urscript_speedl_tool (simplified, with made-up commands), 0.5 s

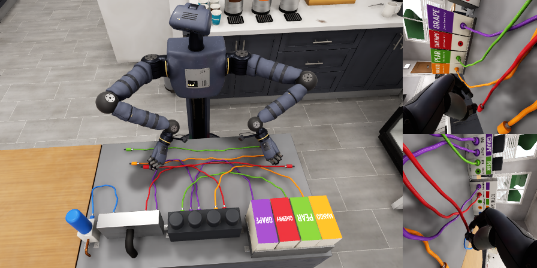R -269 1112 676, -70 70 -10, 15 0 -99, 0, tips 15 45 122, 15 62 125, 7 45 63, -10 43 56, -22 41 51. L 356 1122 707, 64 77 1, -1 0 100, 6, tips 15 -31 124, 16 -62 125, 7 -43 74, -10 -41 66, -21 -39 59. Base. Camera 2052, -1 79 62, 100 2 0

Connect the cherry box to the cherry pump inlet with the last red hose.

right: speedl(in_tool([0.000, 0.000, 0.000, 0.00, 0.00, 0.00]), a=5)
right: rq_move(255)
right: set_thumb([0.000, 0.000, 0.000])
right: set_index([0.000, 0.000, 0.000])
right: set_middle([0.000, 0.000, 0.000])
right: set_ring([0.000, 0.000, 0.000])
right: set_little([0.000, 0.000, 0.000])
left: speedl(in_tool([-0.036, -0.003, 0.070, 0.02, -0.14, 0.02]), a=5)
left: rq_move(238)
left: set_thumb([0.000, 0.000, 0.000])
left: set_index([0.000, 0.000, 0.000])
left: set_middle([0.000, 0.000, 0.000])
left: set_ring([0.000, 0.000, 0.000])
left: set_little([0.000, 0.000, 0.000])
set_base([0.000, 0.000, 0.000])
